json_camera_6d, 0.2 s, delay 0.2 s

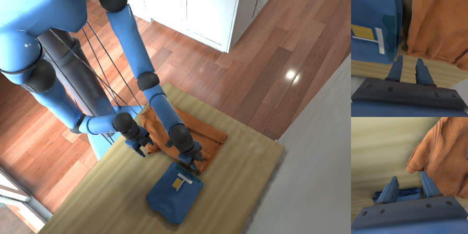R -132 142 1129, 30 55 78, 55 -77 33, 55. L 92 201 1085, 34 60 73, 55 -75 36, 33. Base. Camera 1135, -5 -46 -89
{"right": {"position": [-0.132, 0.142, 1.129], "rotation": [-0.779, -0.332, 0.532, 0.551, -0.766, 0.329], "gripper": 0.055}, "left": {"position": [0.092, 0.201, 1.085], "rotation": [-0.764, -0.275, 0.583, 0.548, -0.754, 0.362], "gripper": 0.033}, "base": [0.000, 0.000, 0.000]}

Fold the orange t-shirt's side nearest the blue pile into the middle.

{"right": {"position": [-0.134, 0.147, 1.150], "rotation": [-0.800, -0.343, 0.492, 0.548, -0.752, 0.366], "gripper": 0.052}, "left": {"position": [0.086, 0.210, 1.105], "rotation": [-0.765, -0.287, 0.577, 0.555, -0.748, 0.364], "gripper": 0.033}, "base": [0.000, 0.000, 0.000]}
